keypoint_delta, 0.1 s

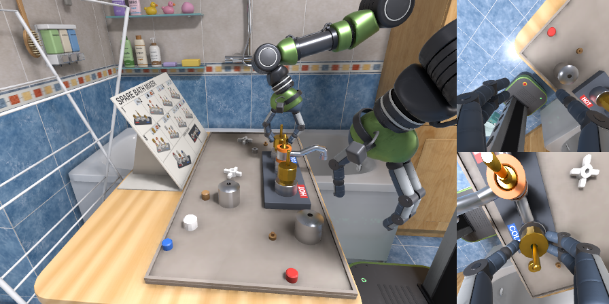R 156 303 735, -5 100 2, -94 -5 32, 40, tips 0 -29 145, 12 28 147, -12 28 146. L 216 259 342, 0 100 0, -56 0 83, 74, tips 0 46 145, 12 -45 146, -12 -45 147. Base. Camera 406, -1 43 90, 100 3 0

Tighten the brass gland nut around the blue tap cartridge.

R502497501500501496491498501t500497500i500503500m500503500 L468507540484500494514501507t500500500i500500500m500499500 B500500500
